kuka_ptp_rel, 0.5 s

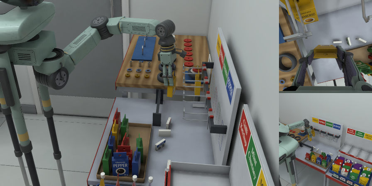R joints -66 110 81 93 72 88 -15, 758 132 218, 16 -5 -99, -25 -97 1, 63. Torso joints 614. Base. Camera 767 -1146 918, -11 85 -52, 99 12 0

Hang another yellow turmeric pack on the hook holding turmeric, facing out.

PTP_REL {A1 2.86, A2 -1.19, A3 0.01, A4 -6.37, A5 3.29, A6 2.54, A7 -7.76}
GRIP(59.2)
